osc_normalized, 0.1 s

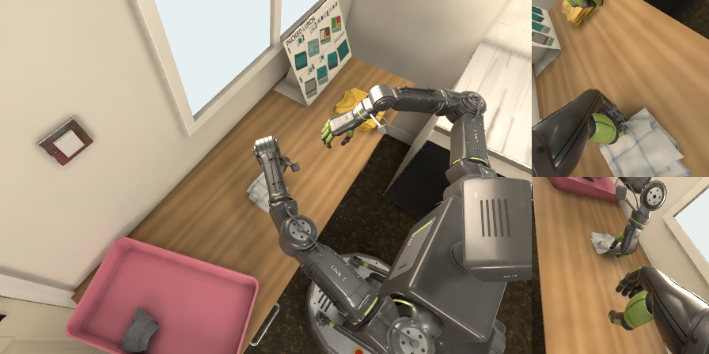R 448 -257 131, 0 0 -100, 70 71 0, 37, tips 15 21 125, 21 72 126, 4 72 126, -12 74 121, -28 75 109. L 565 -57 34, -2 34 -94, 1 94 34, 0, tips 14 -38 125, 18 -52 126, 4 -49 126, -13 -47 122, -27 -49 109. Base. Camera 275 387 980, 30 -39 -87, -80 -60 -1

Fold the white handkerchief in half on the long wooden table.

[0.000, 0.000, 0.000, 0.000, 0.000, 0.000, 0.23, 0.000, 0.000, 0.000, 0.000, 0.000, 0.000, 0.000, 0.000, 0.000, 0.000, 0.000, 0.000, 0.000, 0.000, 0.000, 0.000, -0.003, -0.003, 0.004, -0.002, 0.000, 1.00, 0.000, 0.000, 0.000, 0.000, 0.000, 0.000, 0.000, 0.000, 0.000, 0.000, 0.000, 0.000, 0.000, 0.000, 0.000, 0.000, 0.000, 0.000]
